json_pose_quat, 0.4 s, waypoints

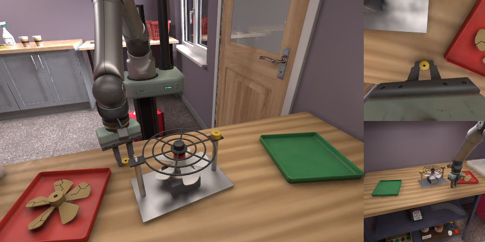R 598 -119 865, 0 0 -100, 29 -96 0, 25. Base. Camera 1082 -63 1258, -84 22 -50, 27 96 -3
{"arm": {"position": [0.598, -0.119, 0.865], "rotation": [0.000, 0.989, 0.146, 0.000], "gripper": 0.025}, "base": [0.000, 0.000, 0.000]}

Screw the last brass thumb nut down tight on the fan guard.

{"arm": {"position": [0.598, -0.119, 0.874], "rotation": [0.000, 0.988, 0.154, 0.000], "gripper": 0.000}}
